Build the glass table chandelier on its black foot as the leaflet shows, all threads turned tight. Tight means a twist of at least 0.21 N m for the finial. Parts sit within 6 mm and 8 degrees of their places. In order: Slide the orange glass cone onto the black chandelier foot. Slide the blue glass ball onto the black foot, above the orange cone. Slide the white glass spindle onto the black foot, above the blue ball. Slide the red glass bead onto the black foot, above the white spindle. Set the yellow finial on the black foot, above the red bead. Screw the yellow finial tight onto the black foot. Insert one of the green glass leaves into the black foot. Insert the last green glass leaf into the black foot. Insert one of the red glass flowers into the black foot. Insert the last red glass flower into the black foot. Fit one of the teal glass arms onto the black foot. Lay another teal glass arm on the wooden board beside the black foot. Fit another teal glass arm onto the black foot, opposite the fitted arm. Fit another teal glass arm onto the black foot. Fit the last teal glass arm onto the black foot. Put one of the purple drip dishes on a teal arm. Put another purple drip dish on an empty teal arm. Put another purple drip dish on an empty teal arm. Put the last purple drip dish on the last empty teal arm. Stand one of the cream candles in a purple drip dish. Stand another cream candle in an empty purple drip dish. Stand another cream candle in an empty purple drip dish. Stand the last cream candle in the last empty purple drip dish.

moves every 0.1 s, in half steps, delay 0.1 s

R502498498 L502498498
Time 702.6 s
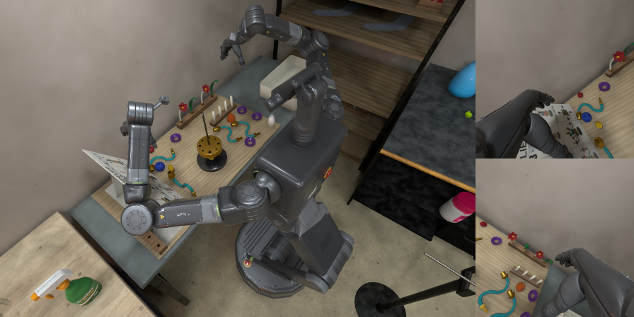C553 R488657495500600500424500565096t515488623i521606624m504606625r487607622l472604602e573647500 L405677408500600500576500435096t515512623i521394624m504394625r487393622l472396602e421675329

hold
Li501500500r500511501l500502501
Li502500500m501500500r500542494l502524507
Li502500500m502500500r502563467l506554496
Lr503551448l507561468
Lr502523457l505538455
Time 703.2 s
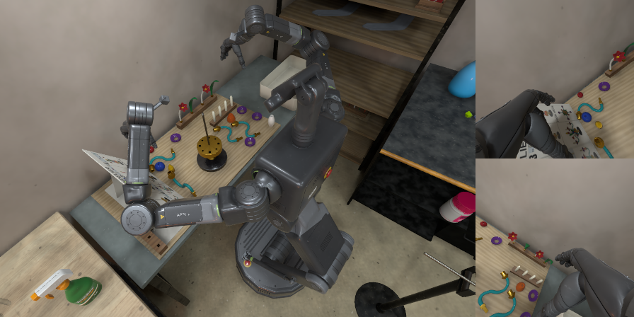C553 R488657495500600500424500565096t515488623i521606624m504606625r487607622l472604602e573647500 L405677408500600500576500435096t515512623i523394624m506394625r489457591l477451597e421675329

Ll501511465
Ll500500486
Lr500500498l500499494
Lr500500498
Ri501500500r500489501l500498501 Lr500500498
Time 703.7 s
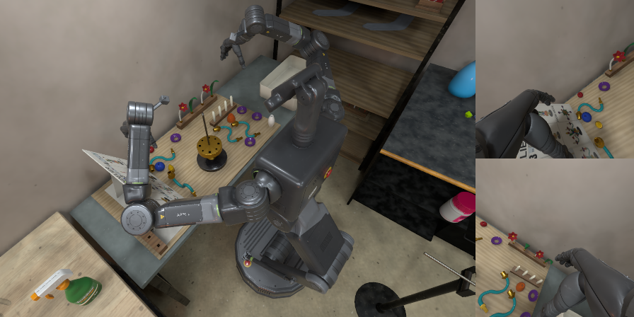C553 R488657495500600500424500565096t515488623i521606624m504606625r487606622l472604602e573647500 L405677408500600500576500435096t515512623i523394624m506394625r490461569l478461560e421675329

Ri502500500m501500500r500458494l502476507 Lr500500498
Ri502500500m502500500r502437467l506446496
Rm502500500r503450448l507439468 Lr500500498
Rr502477457l505462455 Lr500499499
Rl501489465 Lr500499499
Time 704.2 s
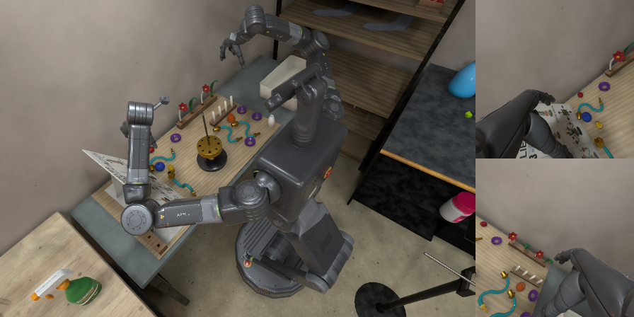C553 R488657495500600500424500565096t515488623i523606624m506606625r490540575l479538577e573647500 L405677408500600500576500435096t515512623i523394624m506394625r490460567l478461560e421675329

Rl500500486
Rr500500498l500502495
R502492498r500500498l500501497 L502492498
R502476498r500500498e492494502 L502476498e503496514
R504458498r500500498e488482501 L502458498e505486520
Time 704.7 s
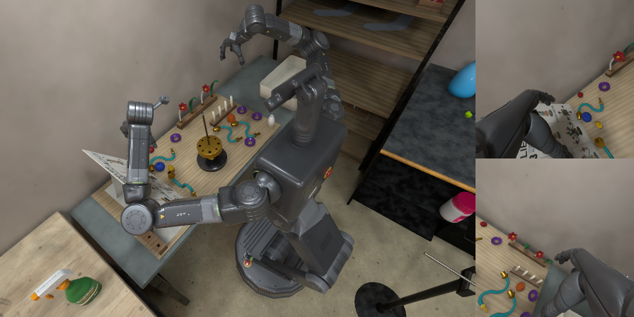C553 R488654495500600500424500565096t515488623i523606624m506606625r490539568l478539561e572647500 L405674408500600500576500435096t515512623i523394624m506394625r490460566l478461560e421675330

R502450498l501500499e488470499 L502448500e507476522
R502452498r500500498e490466499 L502452500e505474520
R500458498r500501499e492468500 L502458500e505476516
R500470500r500501499e496476502 L500470498e505484514
Re496492502 Le503500510
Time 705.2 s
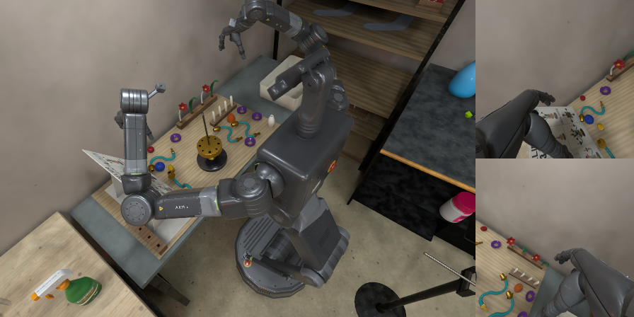C553 R488644495500600500424500565096t515488623i523606624m506606625r490540567l479539560e570639500 L404663408500600500576500435096t515512623i523394624m506394625r490460566l478461560e422669335

L502498498
hold
hold
hold
hold
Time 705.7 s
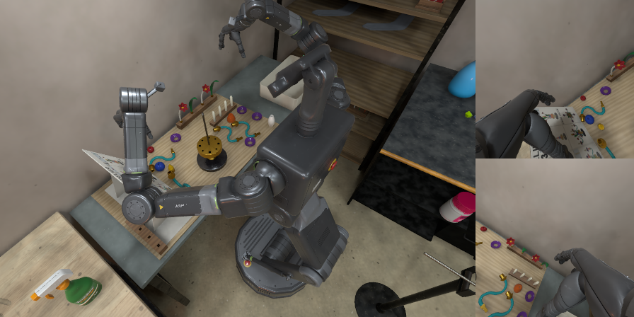C553 R488644495500600500424500565096t515488623i523606624m506606625r490540566l479539560e569639500 L405664408500600500576500435096t515512623i523394624m506394625r490460566l478461560e422669336

hold
R498498494496500502500
R493502488492500506500
R487504481486500509500e500502500
R481506475479500513500e506500500
R476504469473502517500e508506502
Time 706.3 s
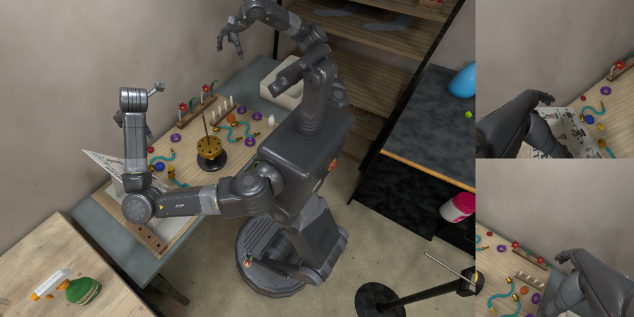C553 R484646490493599488424502565096t515488623i523606624m506606625r490540566l479539560e570640500 L405664408500600500576500435096t515512623i523394624m506394625r490460566l478461560e422669336

R472504461467502518500e504508502
R468504454459504520500e506510502
R467500446451506522500e508512502
R465492442443508521500e510512503
R465484438433512521500e510512503
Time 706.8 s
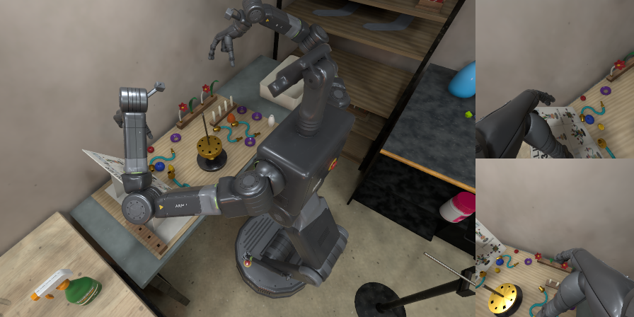C553 R475646477476586454425514565096t515488623i523606624m506606625r490540566l479539560e571642501 L404664408500600500576500435096t515512623i523394624m506394625r490460566l478461560e422669336

R465474440425514520500e508514502
R467462444417518520500e514514503
R468452452407520517500e516516503
R470440464397522513500e514516503
R471432482391526508500e514518503
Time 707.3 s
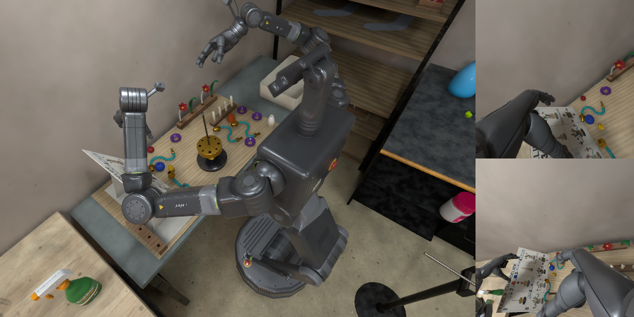C553 R464631462454517413431555548096t515488623i523606624m506606625r490540566l479539560e574645502 L405664408500600500576500435096t515512623i523394624m506394625r490460566l478461560e422669335

R474424505384528506500e516512501
R476422529376528502500e516514501
R479426561368528499500e518516501
R481436589362528497500e516514501
R484456615356530495500
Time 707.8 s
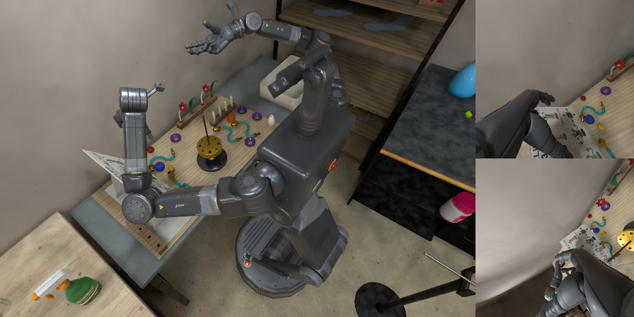C553 R457610479434435462437575481096t515488623i523606624m506606625r490540566l479539560e578648502 L405664408500600500576500435096t515512623i523394624m506394625r490460566l478461560e422669336

R493478638352530494500
R502504652350530496500
R510528655354528499500
R520550649358528501500
R529570636362530503500
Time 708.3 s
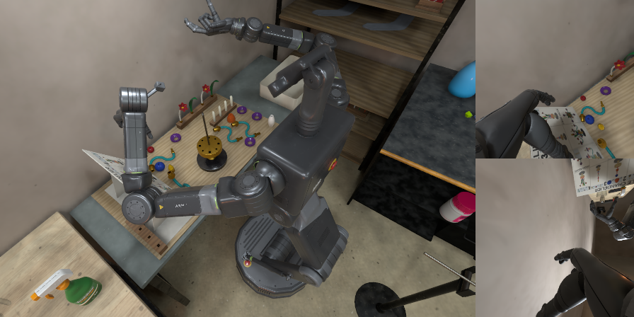C553 R458615518434450556428520434096t515488623i523606624m506606625r490540566l479539560e583651502 L405664408500600500576500435096t515512623i523394624m506394625r490460566l478461560e422669336

R538584618368532505500
R541592596375530508500
R546596578379532508500
R549596561385534508500
R550596541393534509500
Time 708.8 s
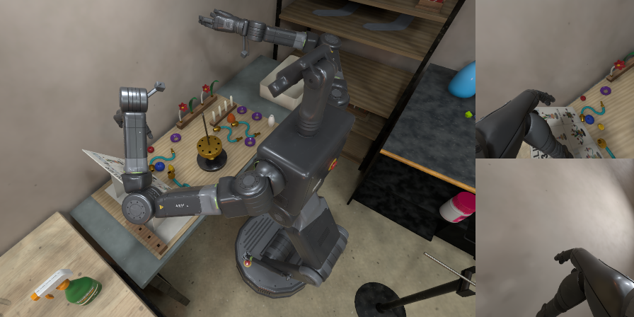C553 R470642544457534584414456474096t515488623i523606624m506606625r490540566l479539560e587652501 L405664408500600500576500435096t515512623i523394624m506394625r490460566l478461560e422669336

R553596527398536507500e512500497
R555590517402540505500e510494497
R558584509408544503500e506494498
R562584501412546500500e506500498
R562568495422546496500
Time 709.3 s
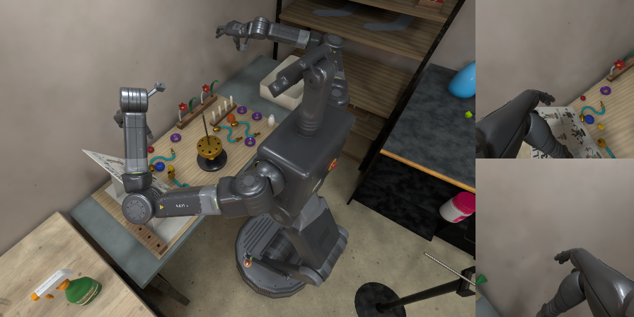C553 R485669547478589539420460546096t515488623i523606624m506606625r490540566l479539560e590652501 L405664408500600500576500435096t515512623i523394624m506394625r490460566l478461560e422669336

R562560493430544490500
R557548491442540489500
R551538491450534489500
R547530488459530488500
R541522488467526488500
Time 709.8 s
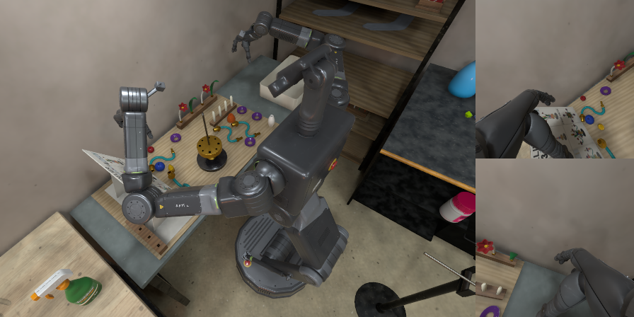C553 R500682544492599494441500581096t515488623i523606624m506606625r490540566l479539560e591652501 L405664408500600500576500435096t515512623i523394624m506394625r490460566l478461560e422669336

R533516490475522489500
R527512489478518491500
R520508491484514493500
R514504493490508495500
R510500495494504498500
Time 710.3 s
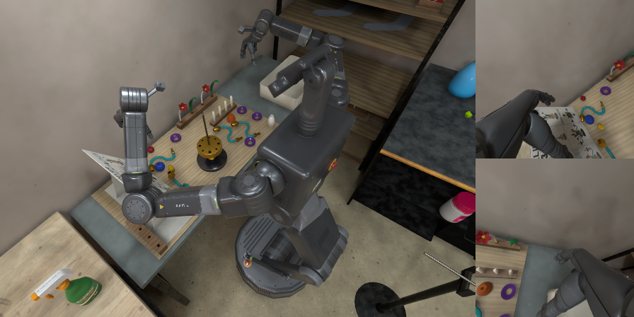C553 R506686541497597477455519587096t515488623i523606624m506606625r490540566l479539560e590652501 L405664408500600500576500435096t515512623i523394624m506394625r490460566l478461560e422669336

hold
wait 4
R500494496
hold
hold
hold
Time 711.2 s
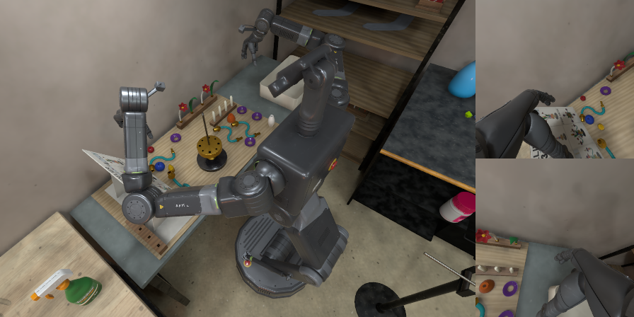C553 R507685541497597476455520587096t515488623i523606624m506606625r490540566l479539560e591652501 L405664408500600500576500435096t515512623i523394624m506394625r490460566l478461560e422669336

L500456498514500495500e497472488
L500414498527500489500e493442472
L502388494535500488500e494428464
L502392494535500488500e497446478
L502392496535500488500e498460496
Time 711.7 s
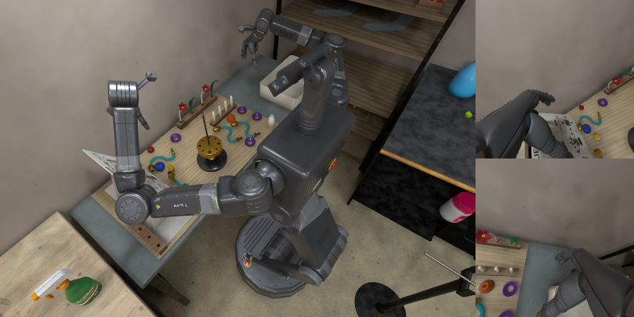C553 R507686540497597476455520587096t515488623i523606624m506606625r490540566l479539560e591652501 L405644409508597521577508436096t515512623i523394624m506394625r490460566l478461560e421657330

Re500500500 L502396498535502486500
L502408498531502488500e499474512
L500416498526500491500e501480514
L500458498514500495500
hold
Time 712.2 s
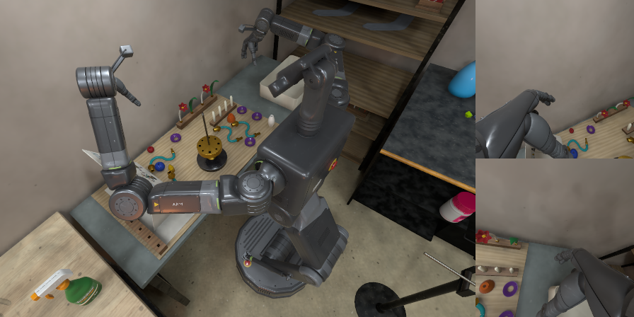C553 R507686541497597476455520587096t515488623i523606624m506606625r490540566l479539560e590653501 L405623410516589543577516438096t515512623i523394624m506394625r490460566l478461560e421651333

L502496496502500500500
L502500496
hold
B500503500
B499511501
